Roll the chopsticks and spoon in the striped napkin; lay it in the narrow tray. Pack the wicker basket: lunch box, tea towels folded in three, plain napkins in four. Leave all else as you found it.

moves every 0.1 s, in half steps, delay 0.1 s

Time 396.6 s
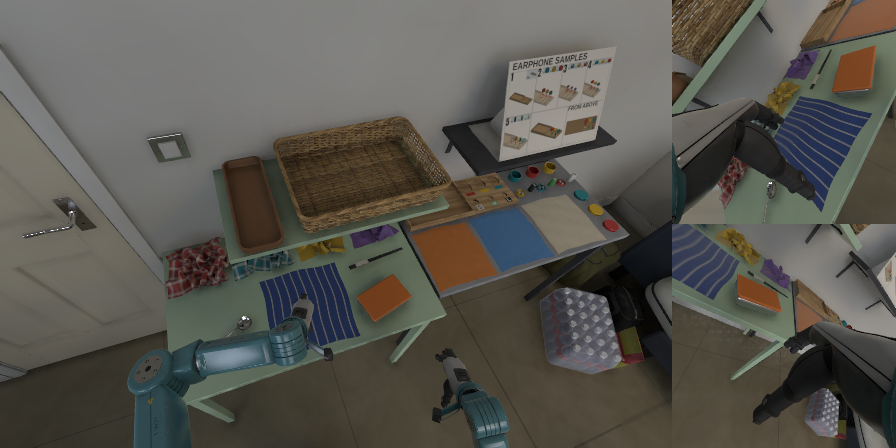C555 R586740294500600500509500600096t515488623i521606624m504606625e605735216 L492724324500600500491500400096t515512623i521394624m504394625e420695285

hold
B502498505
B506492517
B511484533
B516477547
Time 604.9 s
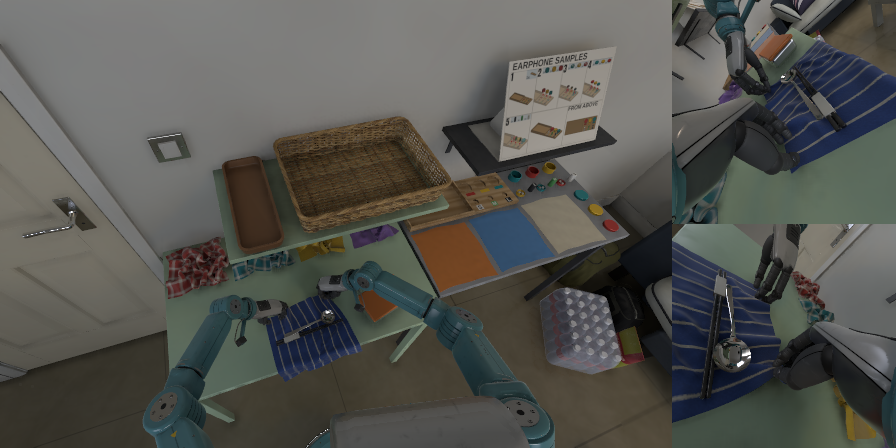C555 R509769364496600500404496528000t516545622i522555625m505553623e592712318 L465772344503600502412504452024t516471624i521433625m504430625e430703268

Lt501484495i499511497m500506499
Lt501489496m500505499
Lt499511503i501495502m500500501
Li501492503m500499502
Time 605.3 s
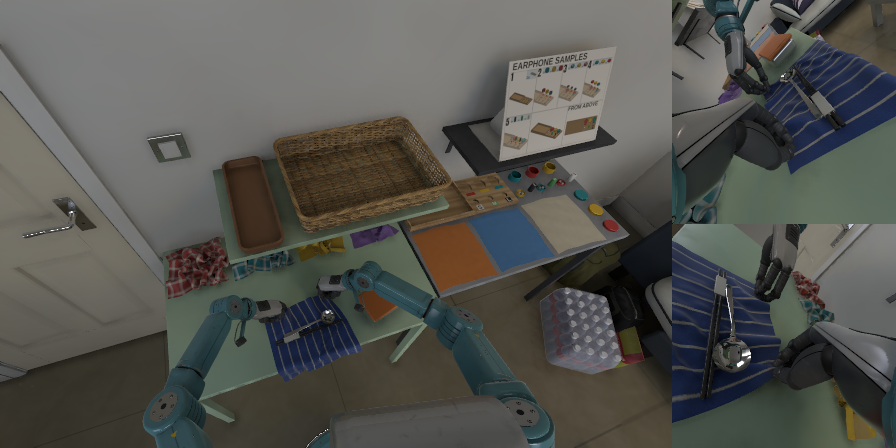C555 R509770364496600500404496528000t516545622i522555625m505553623e592712318 L465772344503600502412504452000t517456620i520444622m504437624e430703268

hold
Lt499506502
Lt499504501
Lt499504501
hold
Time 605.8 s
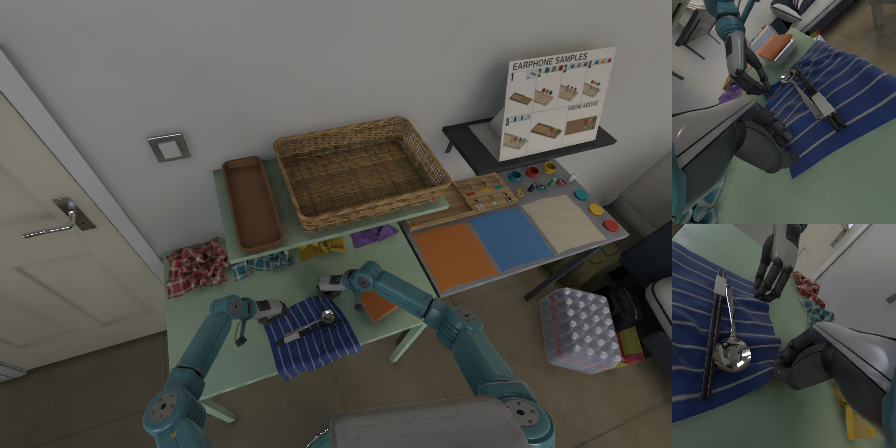C555 R509769364496600500404496528000t516545622i522555625m505553623e592712318 L465772344503600502412504452018t515469624i521436625m504436626e430703268

Lt499505501i500499500m500499500
L498498500t500507501i500497500m500497500
L500494500t500506501i500499500m500499500
L502490502t500509501i500496500m500496500
L504486502t500500499i500499500m500499500
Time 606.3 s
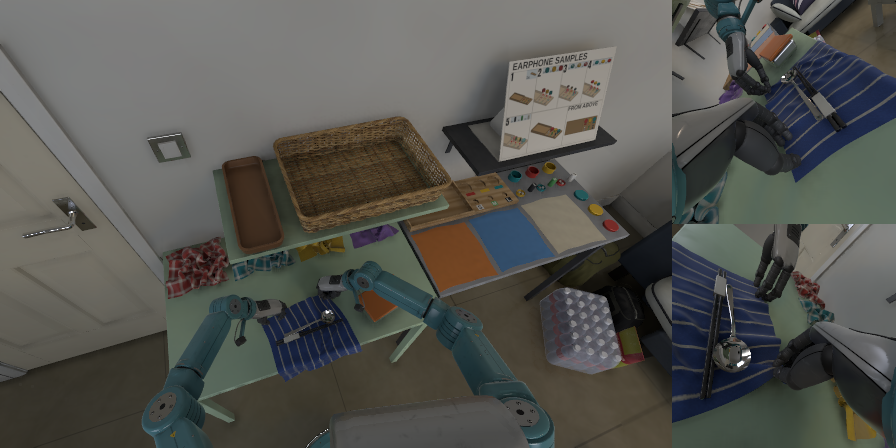C555 R509770364496600500404496528000t516545622i522555625m505553623e592712318 L465771344503600501412504452026t515475625i521434625m504434626e429703268

L504490502t500503500i500494500m500494500
L504496502500498500500t500497500i500499500m500499500
L504500504t500504500i500494500m500495500
L506500506500498500500t500499500i500499500m500500499
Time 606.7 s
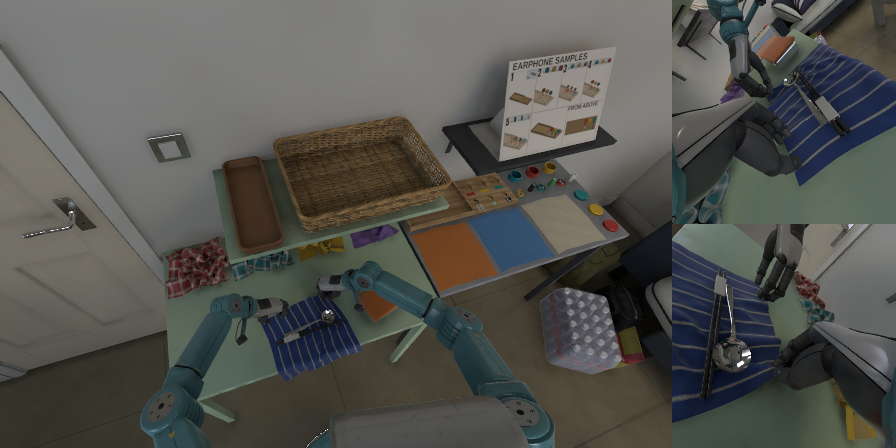C555 R509770364496600500404496528000t516545622i522555625m505553623e592712318 L466769344503600502413504451032t515477625i521430625m504430626e429702268

L506502506500496502500t500505500i500495500m500495500
L506502504t500500499i500501500m500499500
L504502502500498500500t500506500i500495500m500494500
L504502502t500508500i500492500m500492500
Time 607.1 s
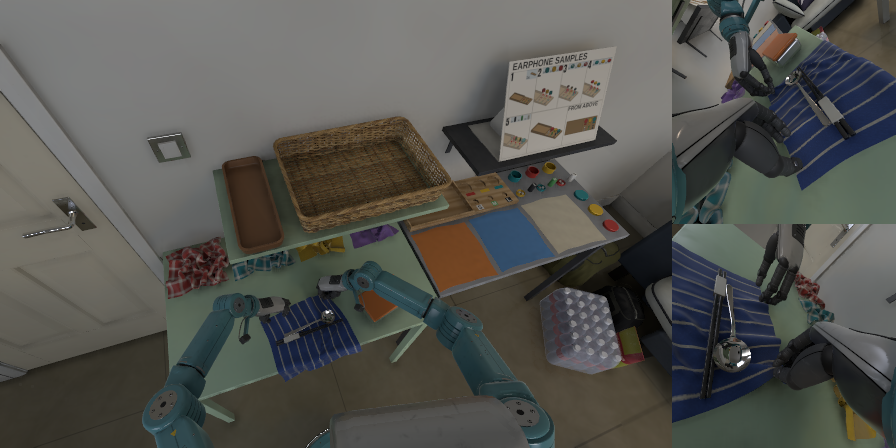C555 R509770364496600500404496528000t516545622i522555625m505553623e592712318 L467770346502600502414503450037t515479624i521427625m504427625e430702269

L502504500500498500500
L500506500
L498510500
L500512500
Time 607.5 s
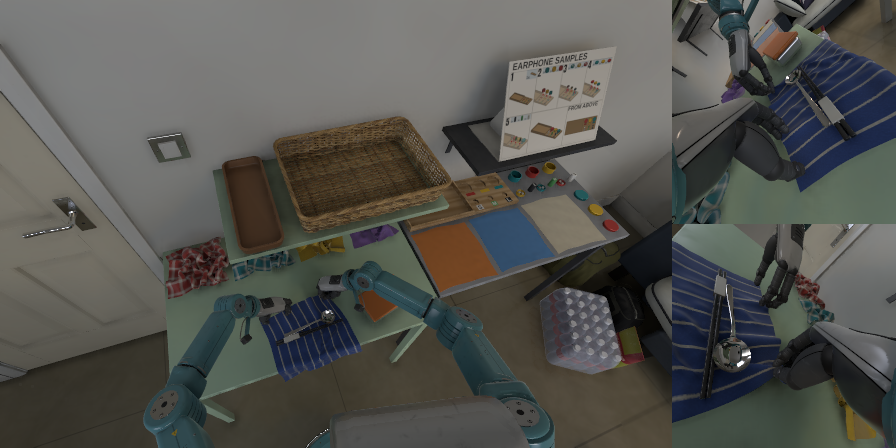C555 R509769364496600500404496528000t516545622i522555625m505553623e592712318 L468771346502600502414503449053t515487625i521419625m504419625e430702269

L500510500
L500510500
hold
hold
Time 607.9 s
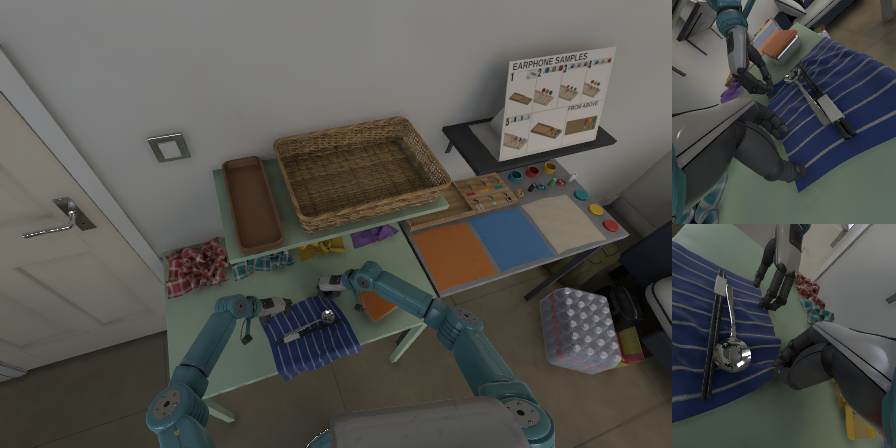C555 R509769364496600500404496528000t516545622i522555625m505553623e592712318 L468772346502600502414503449054t515488625i521419625m504419625e431703269

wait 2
Lt500498500i500501500m500501500
Lt500495500i500502500
Lt500491499i500505499m500503499
Lt500489499i500506499
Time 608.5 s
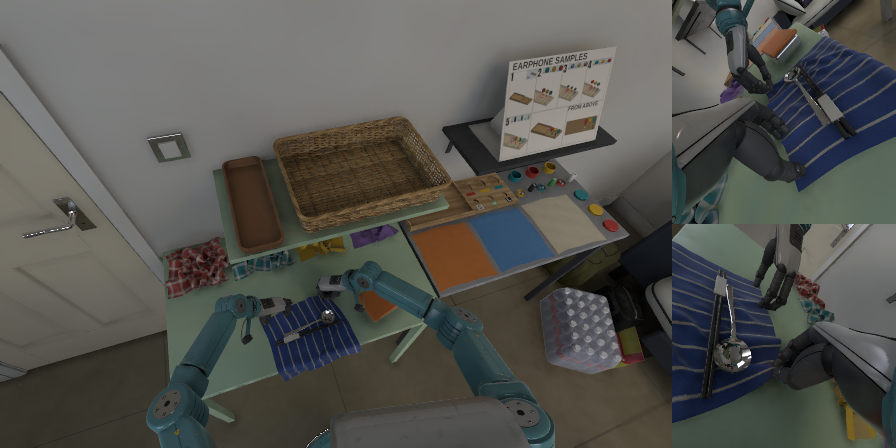C555 R509769364496600500404496528000t516545622i522555625m505553623e592712318 L468772346502600501414502449052t515487624i521420625m504420625e431703269

Lt500489499m500503500
Lt501488499i500506500m500504500
Lt501490499i500505500m500505500
Lt501491499i500505500
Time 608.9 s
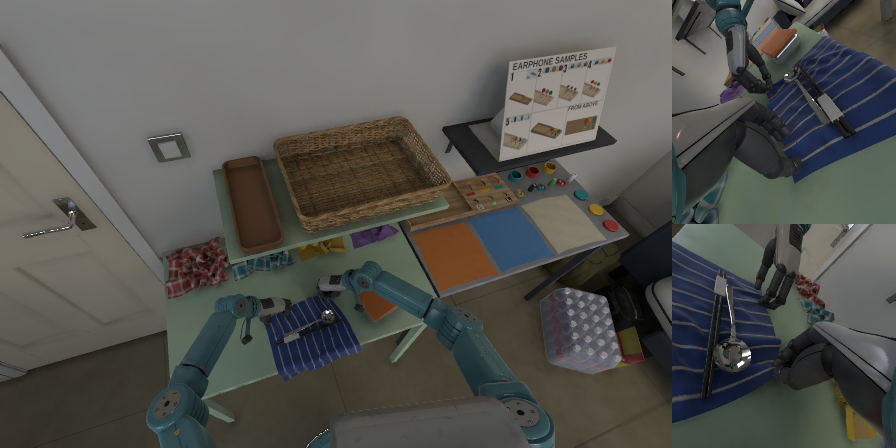C555 R509769364496600500404496528000t516545622i522555625m505553623e592712318 L467772346502600502414502449036t515477623i521427625m504424625e431703269

Lt500496500m500504500
hold
Lt500501500
Lt500503501i500499500
Lt500505501i500498500
Lt500504502i500498501
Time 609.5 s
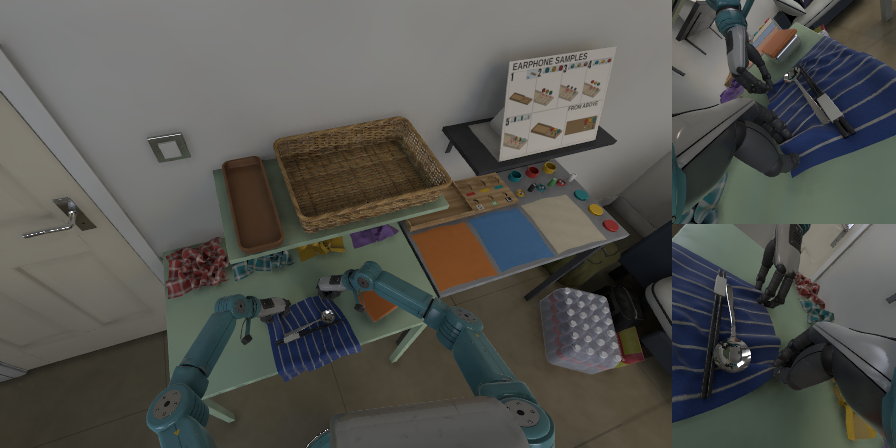C555 R509769364496600500404496528000t516545622i522555625m505553623e592712318 L468772346502600502414503449028t515472623i521431625m504429625e431703269

Lt500502501
Lt500496500i500504500m500502500
Lt501490497i500508498m500504499
Lt501490498
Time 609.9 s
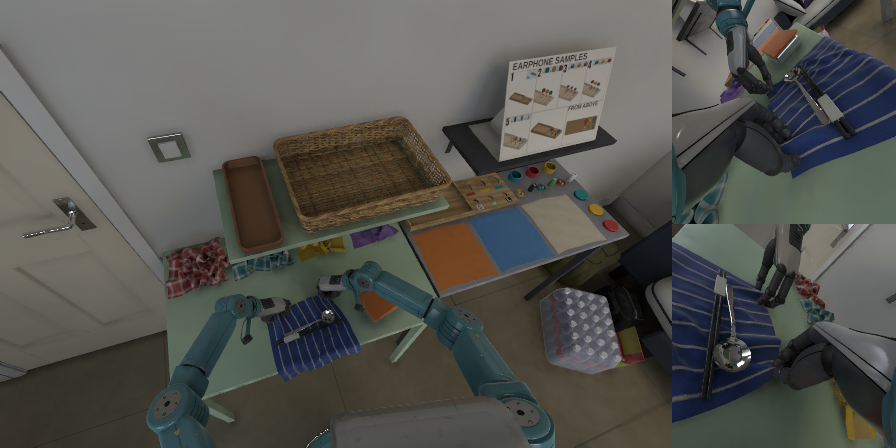C555 R509769364496600500404496528000t516545622i522555625m505553623e592712318 L468772346502600502414503449027t515472624i521431625m504430625e431703269

Lt501490497i500507498m500504499
Lt500494499
Lt500498500i500502500
Lt500501501m500501501
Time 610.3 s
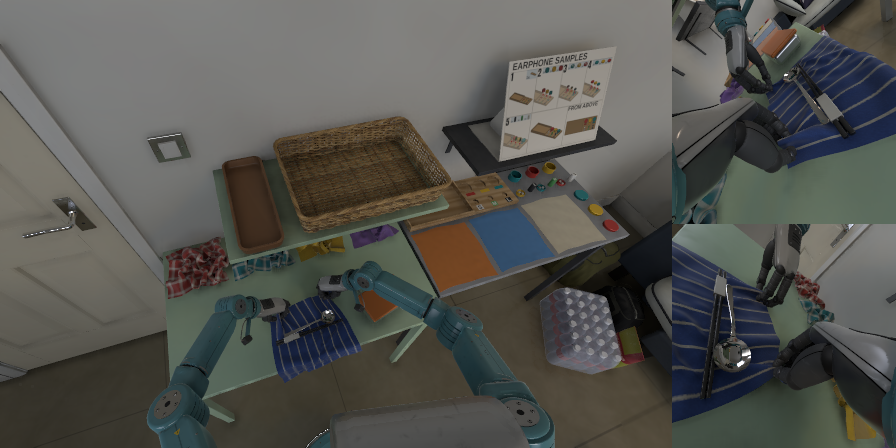C555 R509769364496600500404496528000t516545622i522555625m505553623e592712318 L468772346502600502414503449010t516461621i521439623m504434623e431703269

Lt499504501i500498501
Lt499505502
Lt499505502i500497501
Lt499505502m500499501
Li500498501
Lt500505502
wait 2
Lt499505501
Lt499506501
Lt499504501i500499500
Lt500499500i500502500m500501500
L498506498t500494499i500505499m500503499
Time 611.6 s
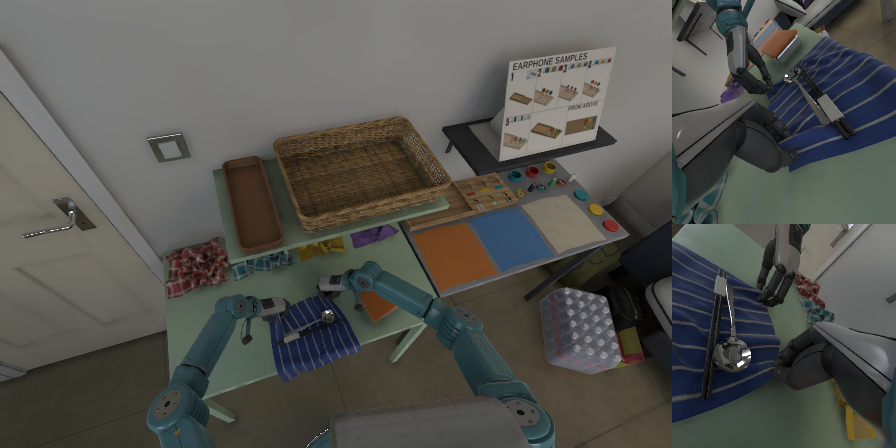C555 R509769364496600500404496528000t516545622i522555625m505553623e592712318 L468772346503600502414503449015t515465623i521435625m504434625e431703269

Lt501489497i499508498m500504499
Lt502484494i499511496m500506498
Lt502486495i499510497m500506499
Lt501491497i500506498
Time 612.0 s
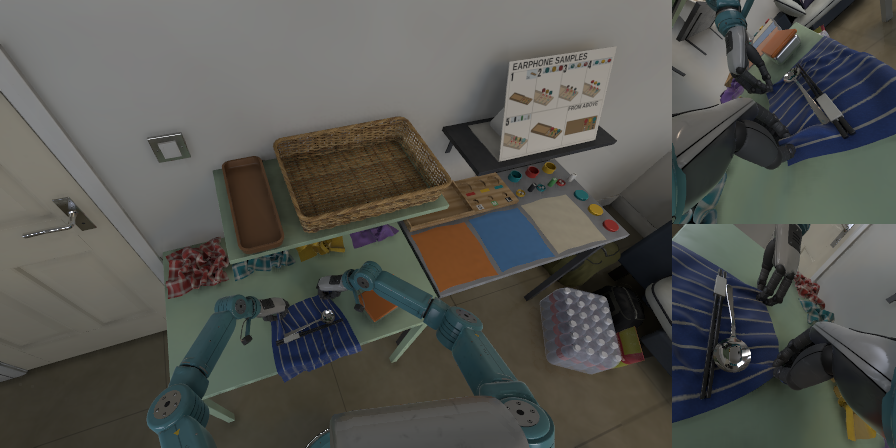C555 R509770364496600500404496528000t516545622i522555625m505553623e592712318 L468772346502600502414503449001t516456621i521442623m504439623e431703269

L500502500t502486494i500510496m500504499e498492504
L500502500e498492504
Lt501489495i500510497e500498502
Lt501491497i499509498
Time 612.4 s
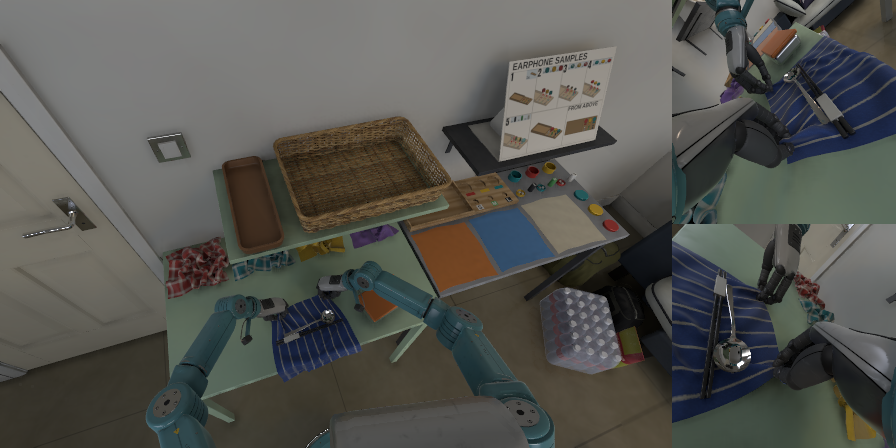C555 R509769364496600500404496528000t516545622i522555625m505553623e592712318 L468772346502600502414503449000t516455621i521442623m504443623e431702269

Lt502486494i499512496m501503499
L500502498i499512495
Lt503480490i499516493m500505498
L500502500t503479489i499517493m500505498
hold
Lm500505498
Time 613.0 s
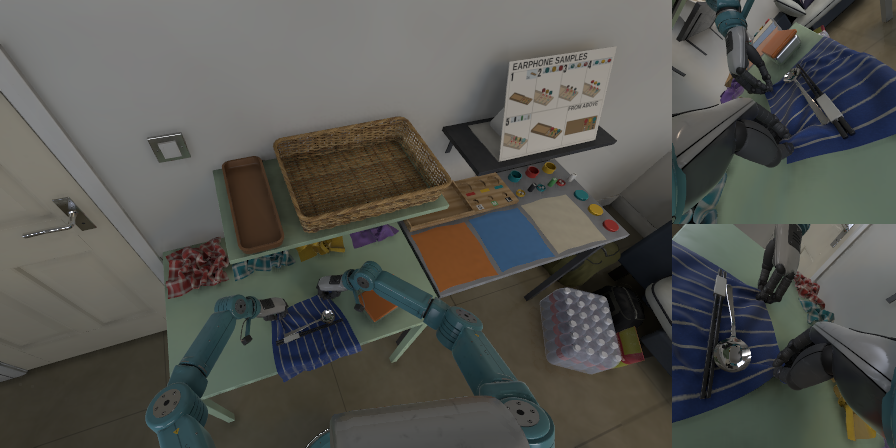C555 R509769364496600500404496528000t516545622i522555625m505553623e592712318 L468772346503600502414503449000t515454621i521443624m504445622e431702269

Lt503478489i499518492
hold
Lt503478489
Lm501505498
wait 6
L500498500500498502500
L498492502504496502500
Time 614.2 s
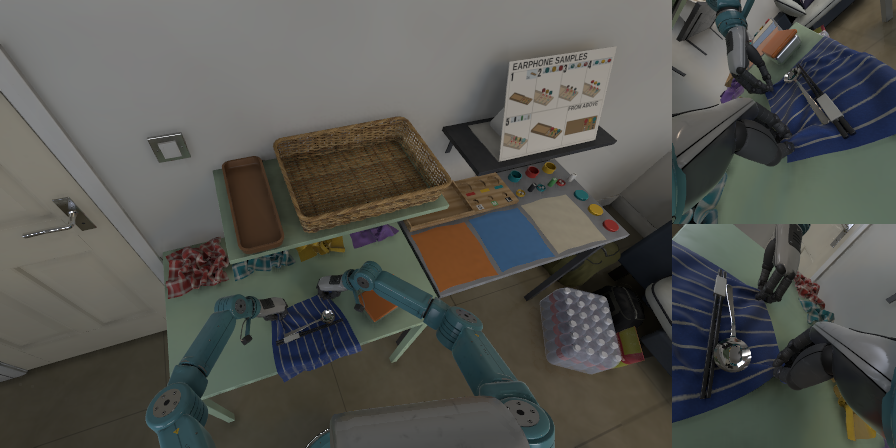C555 R509769364496600500404496528000t516545622i522555625m505553623e592712318 L468772346503600502414503449000t516454621i522443624m505446623e431702269

R500500502 L496488506506496502500
L494490508508496502500
R500500504 L496494512508496502500
R500500506502500500500 L494496512508496502500
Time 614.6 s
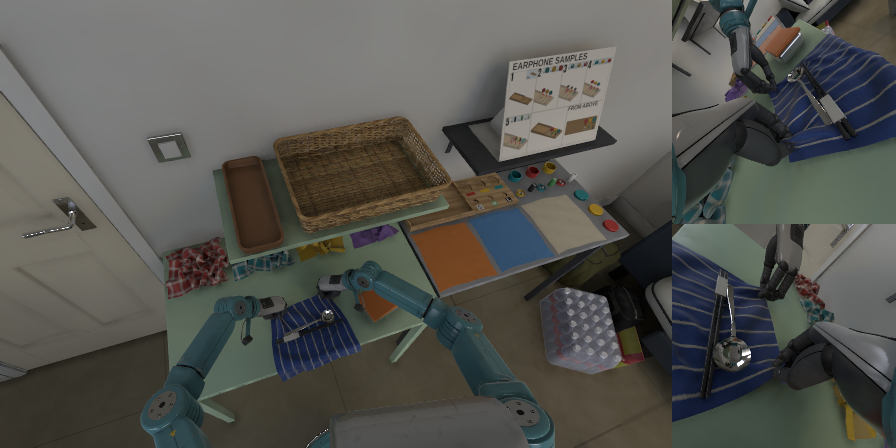C555 R509769364496600500404496528000t516545622i522555625m505553623e592712318 L467770347501600506416504446000t516454621i522442624m505446623e429701268

R498500510504498502500 L492498516510496504500
R498500512506496502500 L490498518510498504500
R498500514508496502500 L491500522510498504500
R496500516508498502500 L489500524510498504500
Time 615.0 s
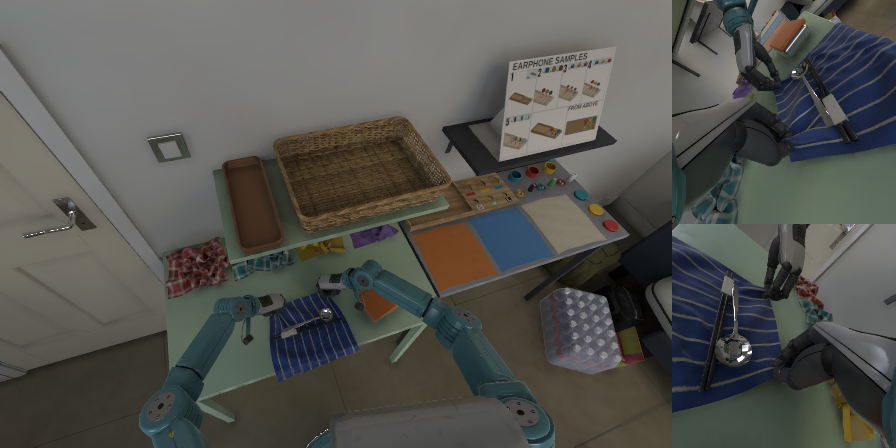C555 R509769366495600503404495526000t516545622i522555625m505553623e591712319 L465770351499599512417506445000t516454621i522442624m505446623e429702268

R494500518508498502500 L489500524512496504500
R494500518510496502500 L489498526512496502500i497519492
R494502518510496502500 L489500526510498502500
R496502518510496502500 L489500526510498504500
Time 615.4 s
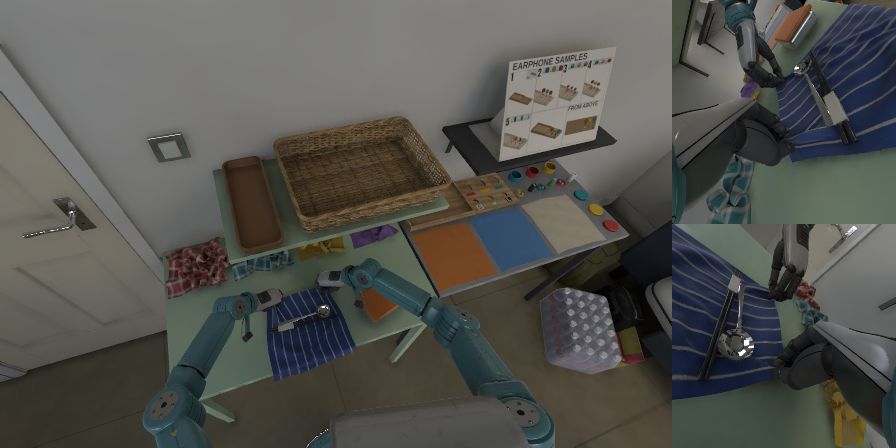C555 R508769370494599509403492523000t516545622i522555625m505553623e590711319 L463770356496598520418508443000t515454621i521442624m505446622e430702269

R496500518510496504500 L489500522510498504500t505478488
R496500516508496504500 L491498522510498504500
R496502514508496502500 L490500520508498502500
R496500514508498502500 L492500516506498502500
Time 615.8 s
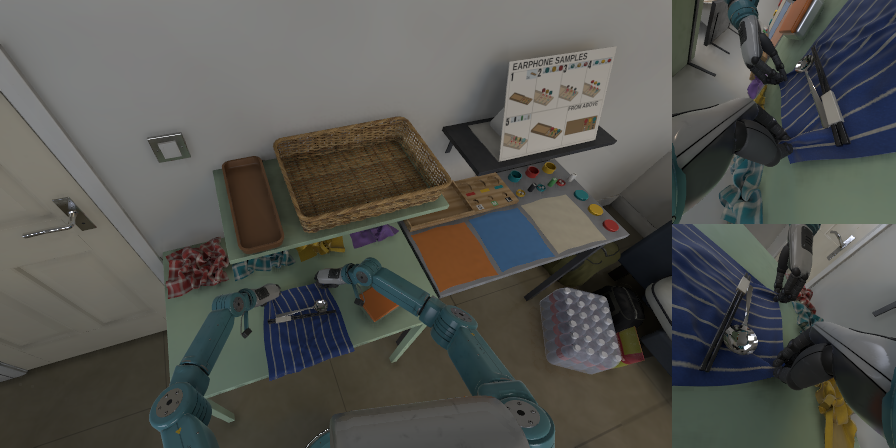C555 R507769374491598516403488520000t516545622i522555625m505553623e588711319 L460769361494596527419511443000t513454621i517442624m504447622e433703270

R496500510506498502500 L494500512506498502500
R498500506 L496500510504498502500
hold
R500500502
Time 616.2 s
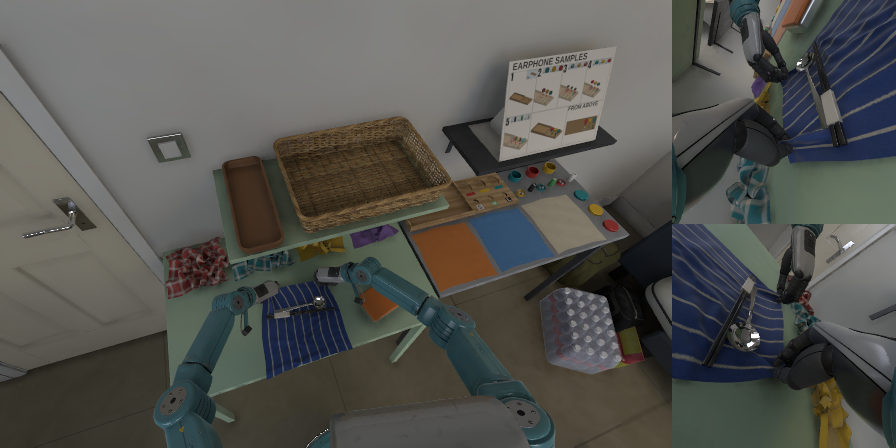C555 R506770377490598519403486518000t516545622i522555625m505553623e587711319 L459769364492595531419512442000t513454621i517442624m504447622e434704271

L498500500
hold
hold
hold
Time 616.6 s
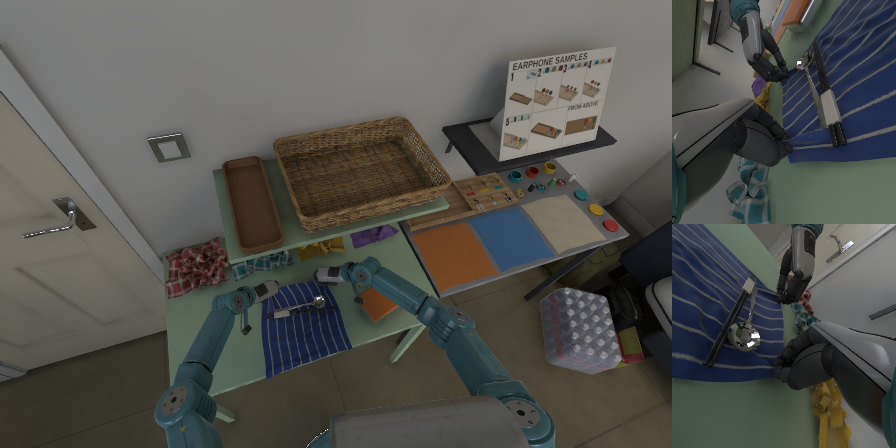C555 R506770377490598519403486518000t516545622i522555625m505553623e587711319 L459769365492595531419512442000t513454621i517442624m504447622e434704271

hold
hold
hold
hold
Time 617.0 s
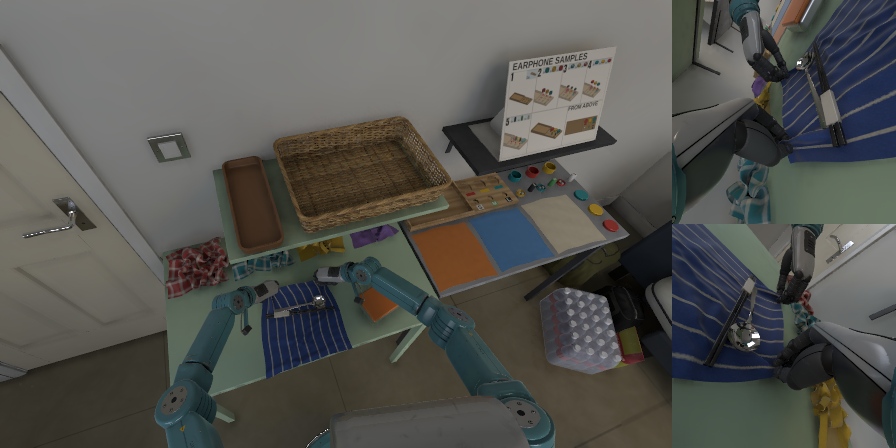C555 R506770377490598520403486518000t516545622i522555625m505553623e587711319 L459769365492595531419512442000t513454621i517442624m504447622e434704271

hold
hold
hold
hold
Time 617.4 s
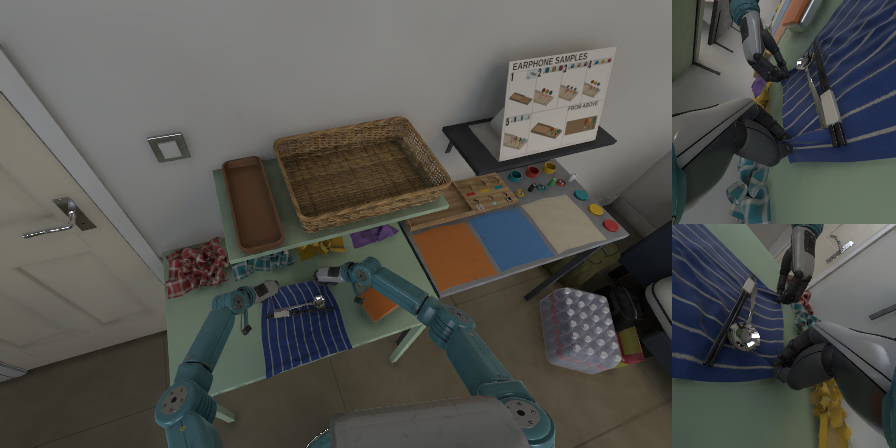C555 R506770377490598520403486518000t516545622i522555625m505553623e587711319 L459769365492595531419512442000t513454621i517442624m504447622e434704271

hold
hold
hold
R500494498504498502500 L500494496502500500500
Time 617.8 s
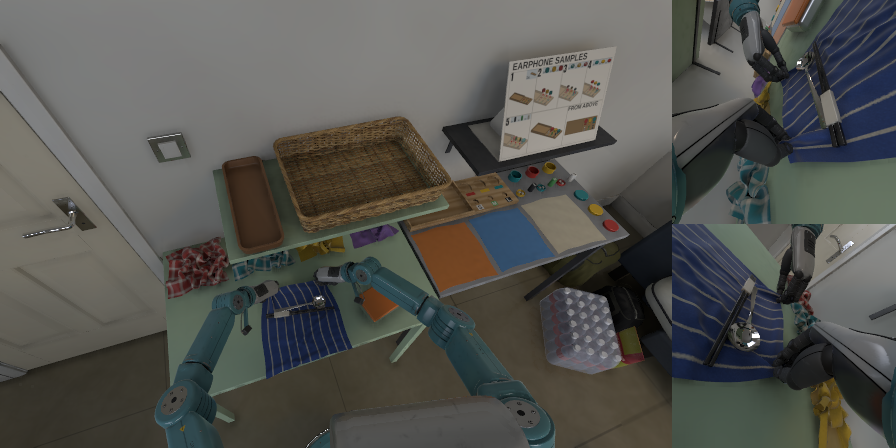C555 R506770377490598520403486518000t516545622i522555625m505553623e587711319 L459769365492595531419512442000t513454621i517442624m504447622e434704271

R502488494508498502500 L502486492506500502500
R504482490510498502500 L504478488508500502500
R504480488512496504500 L504476486510500504500e465486479
R504482486514496504500 L504478484510500504500
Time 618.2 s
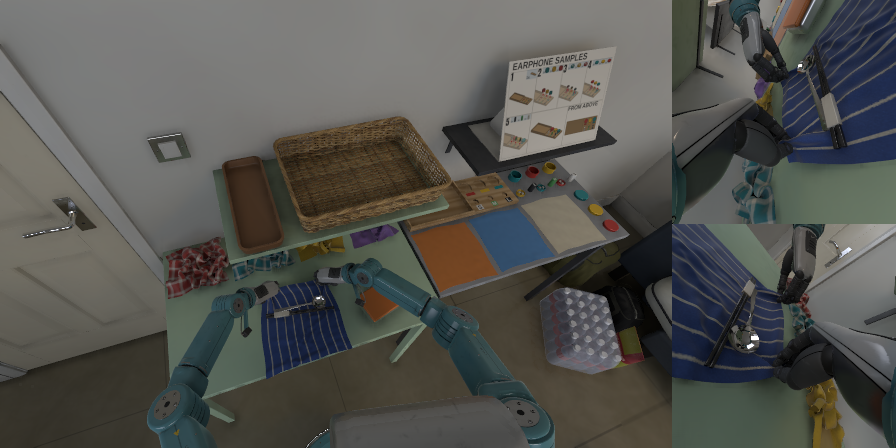C555 R506767376489596524402485516000t516545622i522555625m505553623e590712318 L459767363491594534419513443000t513454621i517442624m504447622e431703268

R504484486514496504500 L506480482510500504500
R506490484514496504500 L506486480510500504500
R506494482514498506500 L505490478512500504500
R506496480516498504500 L505494476512500504500
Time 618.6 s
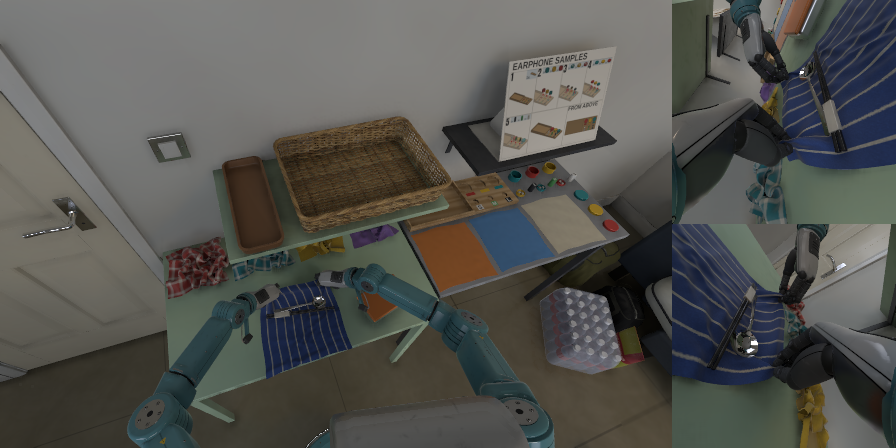C555 R507764373485593534403480511000t516545622i522555625m505553623e597713317 L460762360488590541419515444000t513454621i517442624m504447622e424700264

R506496480516496504500 L507494474512500504500m500505498
R507498478514496504500 L507496474512500504500
R507500478514498504500 L507498474512500504500t506477488e485510468
R507504478514498504500 L507504472510500504500e489516468
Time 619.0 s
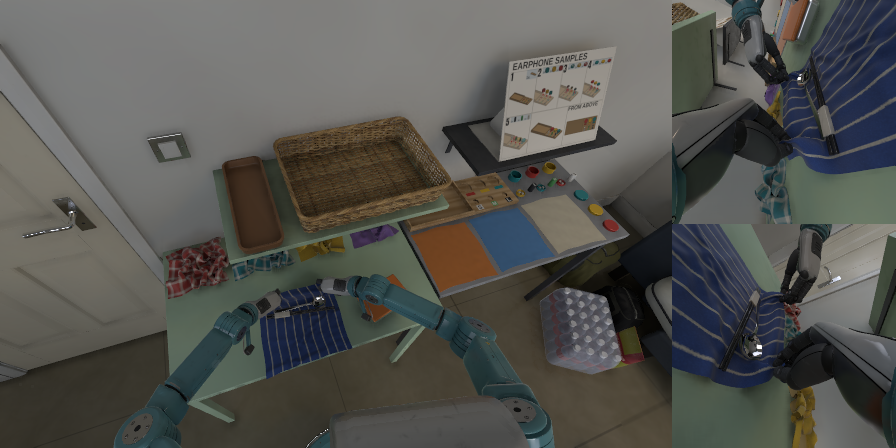C555 R508763369482588543403476507000t516545622i522556625m505553623e602717313 L461761355486586549418518445000t513454621i517442624m504446623e420702257

R509508476514498504500 L507508472510500504500
R509512474516498504500 L507514472512500504500
R511516472516498504500 L505518472512500504500
R511518474514498504500 L507520472510500504500
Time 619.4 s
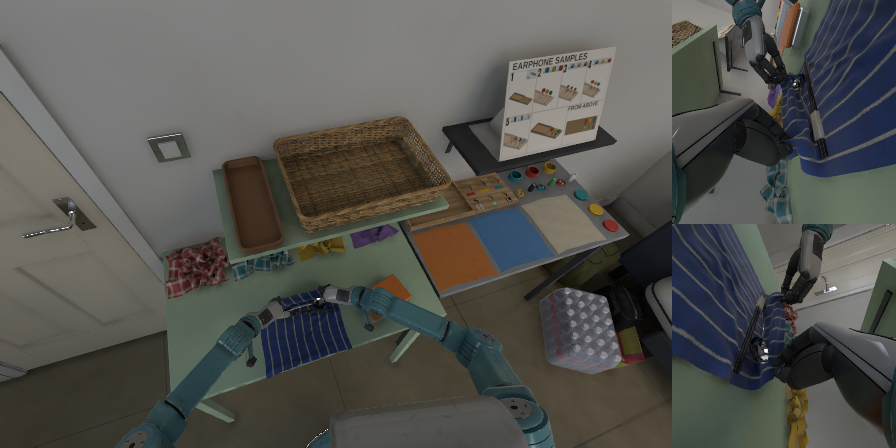C555 R510764364479582553404473503000t516545622i522556625m505553623e607722307 L463762349483581556418520447000t513454621i517442625m504446623e419707250

R509518476512498502500 L507520476508500504500
R508516480508498502500 L504518482508500502500
R506512486506498502500 L504512488
L502506492
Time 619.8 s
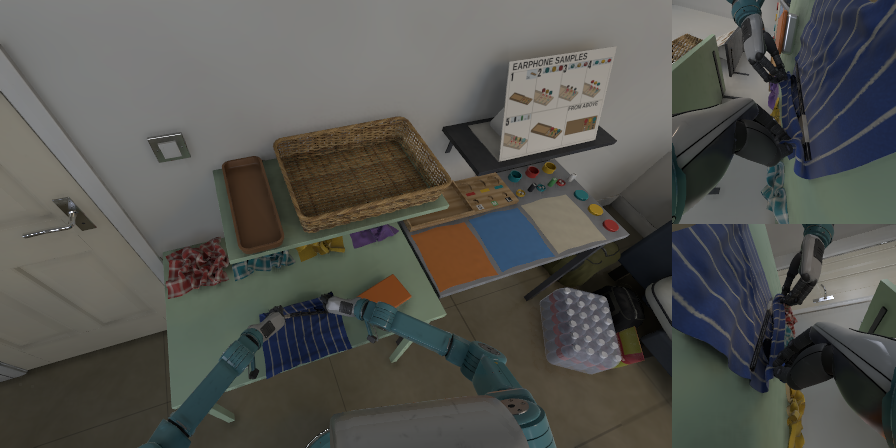C555 R512767359476577559404471499000t516545622i522556625m505553623e610726300 L464766344482577561417522448000t513454621i517442625m504446623e420713242

L500502498502500502500
R500502500
L500502500500500500500
hold
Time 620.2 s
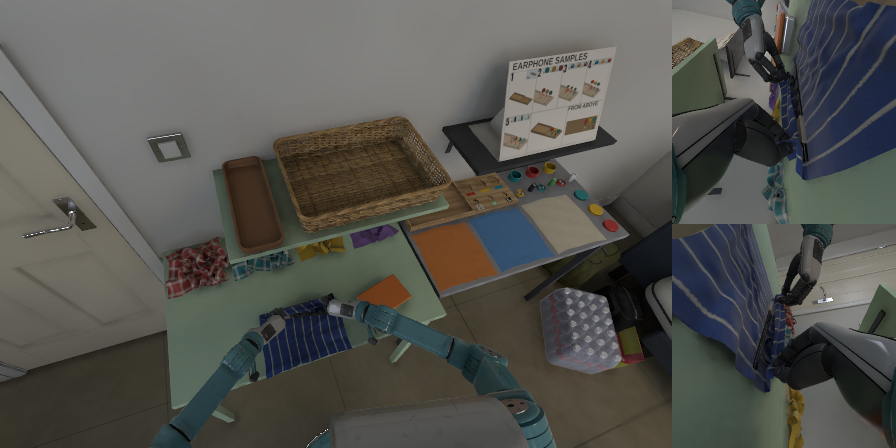C555 R512768358475576560404471498000t516545622i522556625m505553623e610727299 L464767343481576562417522449000t513454621i517442625m504446623e421715241

hold
hold
hold
hold
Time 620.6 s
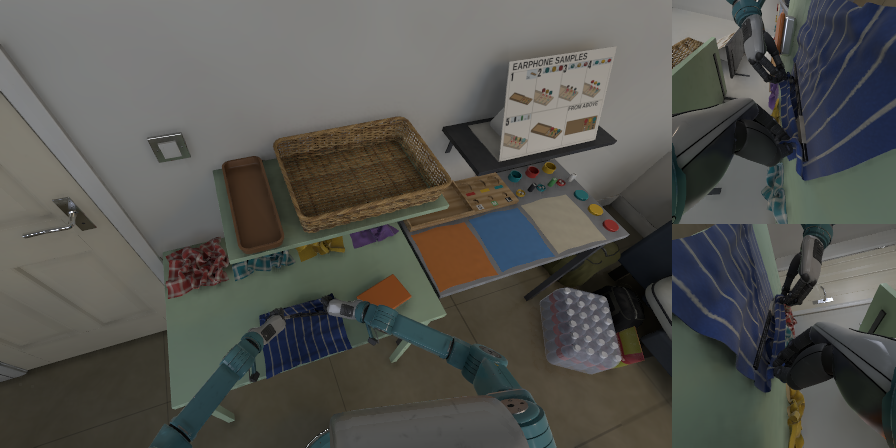C555 R512768358476576560404471498000t516545622i522556625m505553623e610727299 L465767343482576562417522449000t513454621i517442625m504446623e421715241

hold
hold
hold
hold
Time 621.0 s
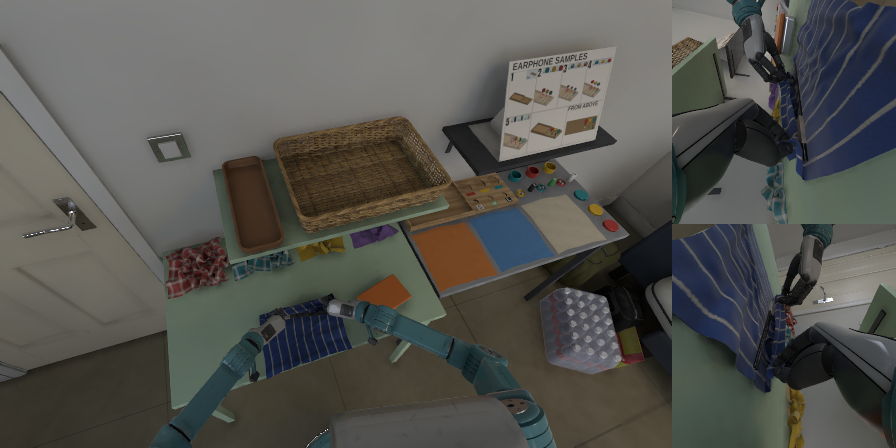C555 R512768358476576560404471498000t516545622i522556625m505553623e610727299 L465767343482576562417522449000t513454621i517442625m504446623e421714241

hold
hold
R502502496 L500500496
R506502490 L502502490
